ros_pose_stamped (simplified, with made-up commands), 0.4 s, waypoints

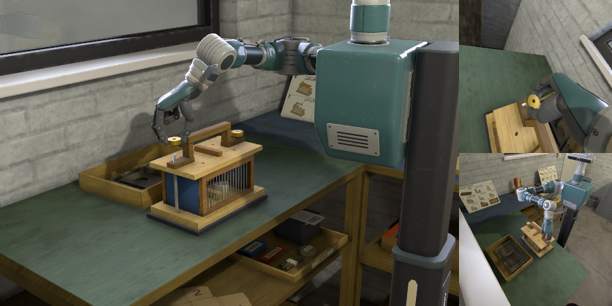R 479 83 1077, 0 0 -100, 79 61 0, 24, tips 15 27 124, 24 67 126, 6 66 125, -10 43 56, -22 42 51. Base. Camera -316 1100 1486, 50 -80 -33, -85 -53 -1
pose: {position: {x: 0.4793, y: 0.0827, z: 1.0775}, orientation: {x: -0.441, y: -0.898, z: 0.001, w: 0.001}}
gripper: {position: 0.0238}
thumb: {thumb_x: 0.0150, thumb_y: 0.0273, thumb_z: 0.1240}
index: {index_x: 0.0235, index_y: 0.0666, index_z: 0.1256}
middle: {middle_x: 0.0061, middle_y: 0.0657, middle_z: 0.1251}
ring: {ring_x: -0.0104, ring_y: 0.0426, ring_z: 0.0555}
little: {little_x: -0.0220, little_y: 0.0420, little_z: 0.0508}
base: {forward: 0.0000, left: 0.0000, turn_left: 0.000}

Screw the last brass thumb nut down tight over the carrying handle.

pose: {position: {x: 0.4790, y: 0.0825, z: 1.0666}, orientation: {x: -0.441, y: -0.897, z: -0.001, w: 0.011}}
gripper: {position: 0.0092}
thumb: {thumb_x: 0.0169, thumb_y: 0.0459, thumb_z: 0.1182}
index: {index_x: 0.0220, index_y: 0.0556, index_z: 0.1226}
middle: {middle_x: 0.0064, middle_y: 0.0580, middle_z: 0.1222}
ring: {ring_x: -0.0106, ring_y: 0.0424, ring_z: 0.0558}
little: {little_x: -0.0216, little_y: 0.0419, little_z: 0.0508}
base: {forward: 0.0001, left: -0.0001, turn_left: 0.000}
